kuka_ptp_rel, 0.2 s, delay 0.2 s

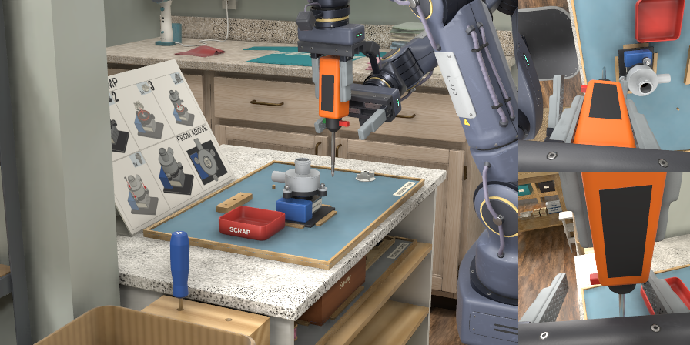R joints 19 25 46 118 61 26 -115, 401 73 204, 16 93 -34, 99 -17 0, 80. L joints -17 20 19 80 -18 91 -63, 420 73 267, -1 -9 -100, 98 -18 0, 42. Torso joints 460. Base. Camera -157 1469 546, 44 -85 -27, -89 -46 -1

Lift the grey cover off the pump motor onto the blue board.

R: PTP_REL {A1 -6.88, A2 -2.82, A3 -7.42, A4 -2.65, A5 -7.60, A6 -0.22, A7 14.17}
L: PTP_REL {A1 4.48, A2 -3.32, A3 -1.51, A4 0.90, A5 0.57, A6 0.81, A7 -6.30}
L: GRIP(32.2)
